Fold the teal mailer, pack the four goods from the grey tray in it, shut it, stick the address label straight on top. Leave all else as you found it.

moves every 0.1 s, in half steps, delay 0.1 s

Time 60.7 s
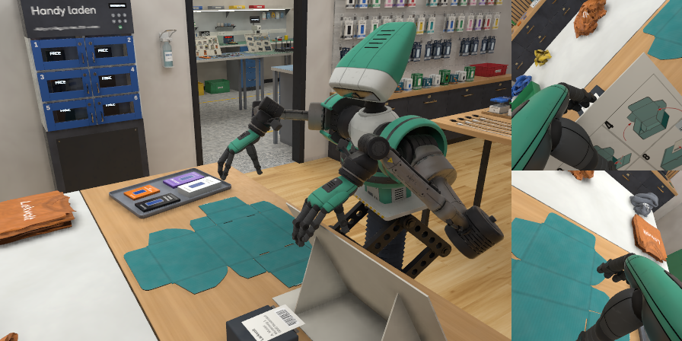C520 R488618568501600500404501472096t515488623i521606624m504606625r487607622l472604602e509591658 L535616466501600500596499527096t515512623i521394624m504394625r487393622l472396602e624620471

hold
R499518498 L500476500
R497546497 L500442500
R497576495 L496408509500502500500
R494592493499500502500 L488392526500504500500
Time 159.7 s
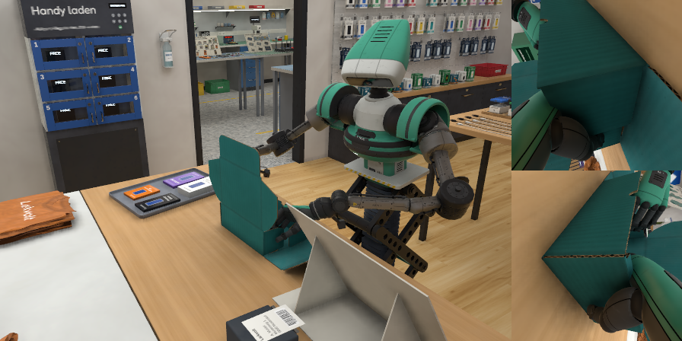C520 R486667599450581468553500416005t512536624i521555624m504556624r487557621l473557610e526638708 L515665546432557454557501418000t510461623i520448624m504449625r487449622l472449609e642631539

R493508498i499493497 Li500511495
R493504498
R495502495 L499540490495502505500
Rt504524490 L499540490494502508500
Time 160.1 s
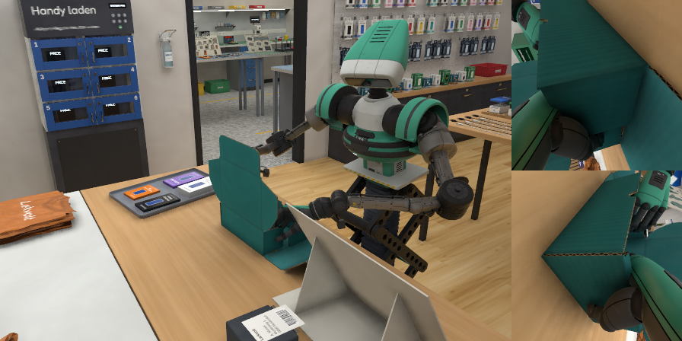C520 R486667599450580468554500416005t514537624i520556624m504557624r487557621l473557610e526638708 L515664546432557454556501417000t510461623i520448624m504449625r487449622l472449609e643631539

L497540490494500508500
Rt503524490
hold
R495508497 L499540490494502508500
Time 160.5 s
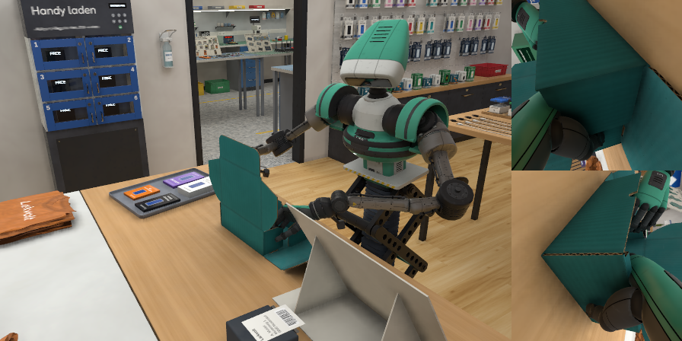C520 R486667598449580467554500416005t514537624i520556624m504557624r487557621l473557610e526638708 L515664546431556453557501418000t511461623i520448624m504449625r487449622l472449609e643632539

R495514497t502524490
R495522497
R495528497
R495534497
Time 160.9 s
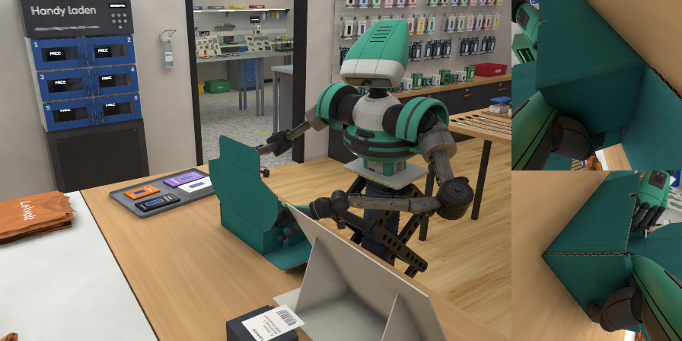C520 R486667598449580467554500416004t514536624i520555624m504556624r487557621l473557610e526638708 L515664546431556453556500417000t511461623i520448624m504449625r487449622l472449609e643631539

R495538497 L497540490
R495540497t504524490
R495542497
R495544497
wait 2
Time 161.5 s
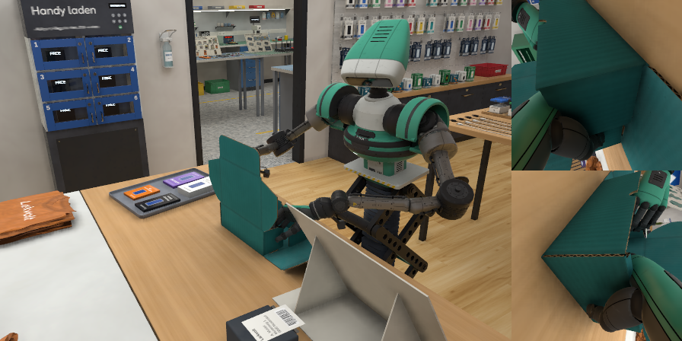C520 R486667598450580468553500416004t513536624i520555623m504556624r487557621l473557610e526638708 L515664546431556453556500417000t511461623i520448624m504449625r487449622l472449609e643632539

hold
R493532498t506533484i500489495m501494498r501497499
R493524498495494503500t507535482i500488494m501494497
R493516498493494506500m501493497
R494510500492494508500
R494510500490494509500i499487495
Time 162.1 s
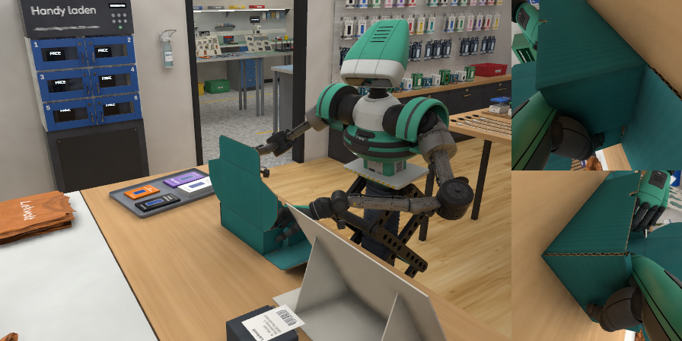C520 R486667598449579467554500416004t514537624i521555623m505556624r488557621l473557610e526638708 L515664546431556453556500417000t511461623i520448624m504449625r487449622l472449609e643632539

R494510500t505534482
R494512502491496506500
R492512502
hold
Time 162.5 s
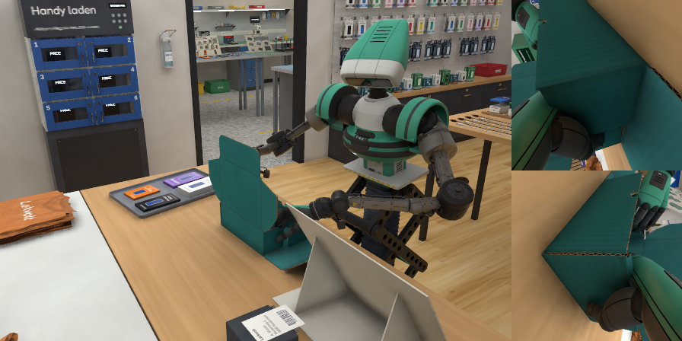C520 R485667598447578467554501416004t515537624i522556624m505556624r488557621l473557610e526638709 L515664546432556453557500418000t511461623i520448624m504449625r487449622l472449609e643632539

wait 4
Rt503533482i498486493r500496498
hold
hold
R494510500494494502500t501527488i499490496m499494497r500497499l501500500 Lt506481492i500509496
R495506497497494497500t500522491i500493497m499496498r500498499 Lt506484494i500507497m500506497
R495504495497494497500t500519493i500494498m500497498l500499500 Lt506486495m500505498r500502499l501501500
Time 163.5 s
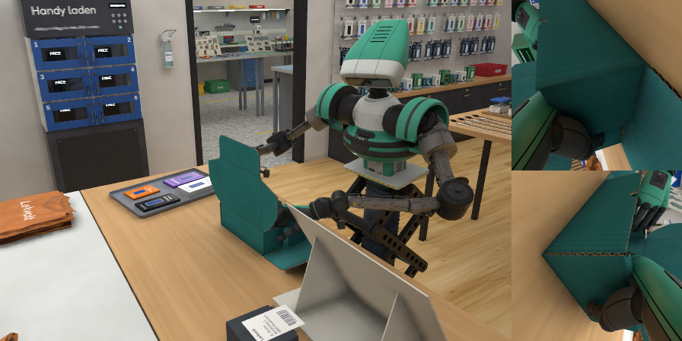C520 R486667599449580468555501416004t514537624i521556624m504557624r487557621l473558610e526638708 L515664546431556453556500417000t511461623i520448624m504449625r487449622l472449609e643632539

R495504495497496497500t500516494i500495498 Lt505487496i500506498
Rt500514495i500496499m500498499r500499500 L497538490494502510500t505488496i500505498m500504498
Rt499513495 L497536488493500512500t505489497
Rt499512496i500497499 L497536488491500515500
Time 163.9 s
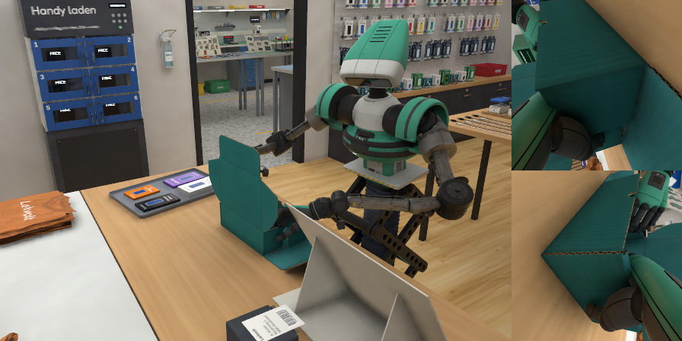C520 R486667598450580467555500417005t514536624i521556624m504557624r487557621l473557610e526638708 L515664546431555453556501417000t511461623i520447625m504448625r487449622l472449610e643632539

L497534488489500515500t505490497
Rt499511496i499498499m500499500 Li500504499
hold
L499538490t504490497
hold
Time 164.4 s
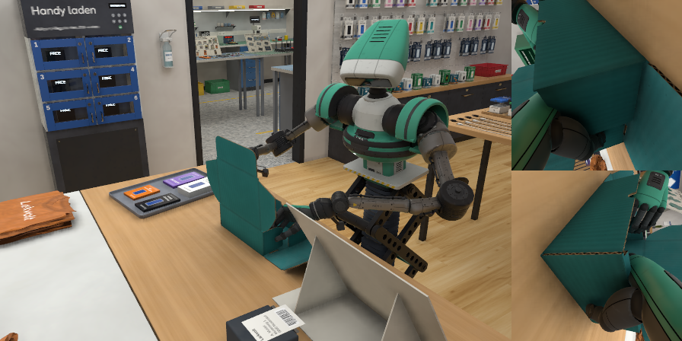C520 R485667598450580467555500417006t513536624i520556624m504557624r487557621l473557610e526638708 L515664546430553452557500418000t512461623i520447625m503448625r487449622l472449610e643632540

Rt498511496
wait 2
R495510495496498501500t499513496i500496499m500498499l500501500
R495518495497496503500t499514495
R493524498t499516495i500495499m501497499l500499500
R493532498i500496498
R494538500
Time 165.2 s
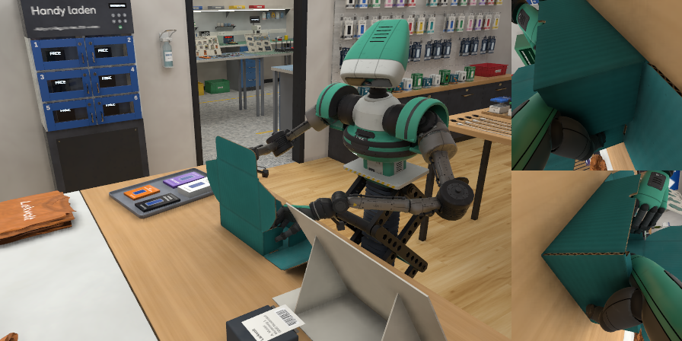C520 R485667598450580466556500417005t513536624i521555624m504556624r487557621l473557610e526638708 L515664546430553452557500418000t512462623i520447625m503448625r487449622l472449610e643632540

R494542500t503517494
R494546500i500497499
R494550500
R494550500
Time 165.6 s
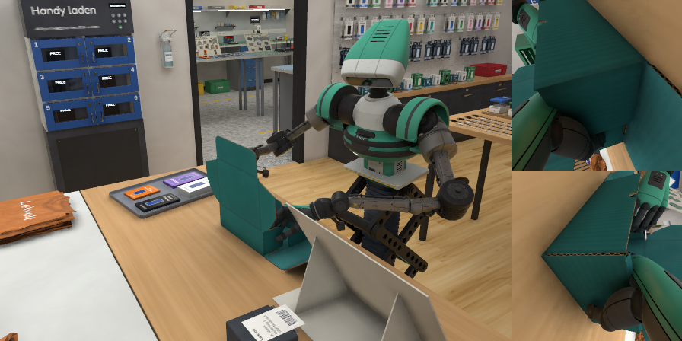C520 R485667598450580467555500416005t513536624i521555623m505556624r487557621l473557610e526638708 L515664546430553452557500418000t512462623i520448625m503448625r487449622l472449610e643632540

R493552498
hold
hold
hold
R493538498 L498526492497502505500t502495499i500502499m500502499r500501500l500501500
